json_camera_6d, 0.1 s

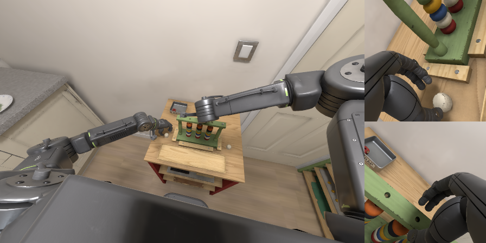R 89 -10 581, 3 58 81, 20 -80 56, 36, tips 13 15 105, 20 64 105, 6 64 106, -8 35 54, -18 33 48. L -96 63 716, 0 58 81, -79 50 -36, 35, tips 13 -16 104, 20 -64 105, 6 -63 105, -8 -34 56, -18 -33 50. Base. Head 12 54. Camera 1468, 0 -58 -81
{"right": {"position": [0.089, -0.010, 0.581], "rotation": [-0.978, -0.150, 0.142, 0.205, -0.799, 0.565], "gripper": 0.036, "thumb": [0.013, 0.015, 0.105], "index": [0.020, 0.064, 0.105], "middle": [0.006, 0.064, 0.106], "ring": [-0.008, 0.035, 0.054], "little": [-0.018, 0.033, 0.048]}, "left": {"position": [-0.096, 0.063, 0.716], "rotation": [0.616, 0.638, -0.463, -0.788, 0.502, -0.357], "gripper": 0.035, "thumb": [0.013, -0.016, 0.104], "index": [0.020, -0.064, 0.105], "middle": [0.006, -0.063, 0.105], "ring": [-0.008, -0.034, 0.056], "little": [-0.018, -0.033, 0.050]}, "base": [0.000, 0.000, 0.000], "head": [0.210, 0.944]}

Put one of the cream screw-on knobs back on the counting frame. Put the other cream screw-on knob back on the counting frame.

{"right": {"position": [0.113, -0.022, 0.553], "rotation": [-0.988, -0.106, 0.112, 0.152, -0.807, 0.571], "gripper": 0.036, "thumb": [0.013, 0.015, 0.105], "index": [0.020, 0.064, 0.105], "middle": [0.006, 0.064, 0.106], "ring": [-0.008, 0.034, 0.055], "little": [-0.018, 0.033, 0.048]}, "left": {"position": [-0.096, 0.063, 0.716], "rotation": [0.616, 0.638, -0.463, -0.788, 0.502, -0.357], "gripper": 0.037, "thumb": [0.013, -0.014, 0.104], "index": [0.020, -0.064, 0.105], "middle": [0.006, -0.064, 0.105], "ring": [-0.008, -0.034, 0.056], "little": [-0.018, -0.033, 0.050]}, "base": [0.000, 0.000, 0.000], "head": [0.209, 0.944]}
